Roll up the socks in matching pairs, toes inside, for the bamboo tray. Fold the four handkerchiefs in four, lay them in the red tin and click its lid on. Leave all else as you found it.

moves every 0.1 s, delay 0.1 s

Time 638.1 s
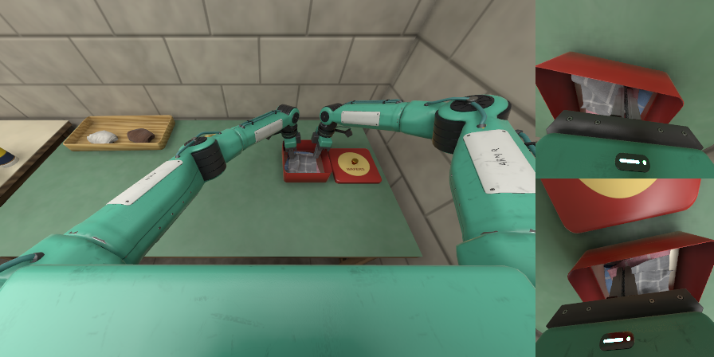C554 R555655394491599491501491400003e603557328 L526654395519598492499508600004e456585329 E500554

hold
L498498498
R498498499 L497498498
hold
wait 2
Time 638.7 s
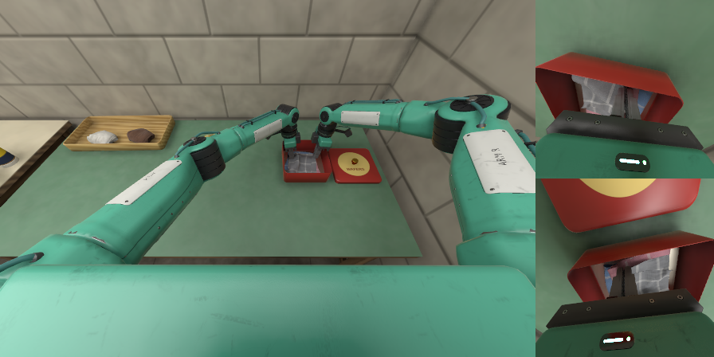C554 R554655394491599491501491400003e603557328 L526654395519598492499508600004e456585329 E500554

R500500501 L499500500
R499500503 L499501502
R499500505 L499501505500500499500
R499500506500500500507 L499500506500500499506
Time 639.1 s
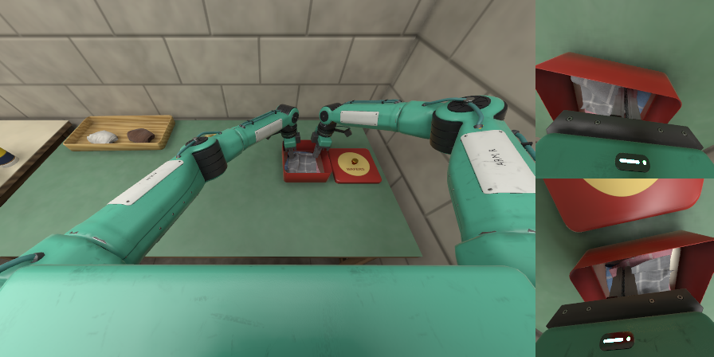C554 R554656396491599491501491400003e603557328 L526654396519598492499508600004e457585329 E500554

R499500505 L498499505
R499499504500500500514 L498499503500500500508
R499498504 L499499502
R499498504501500500508 L499498502500500500509
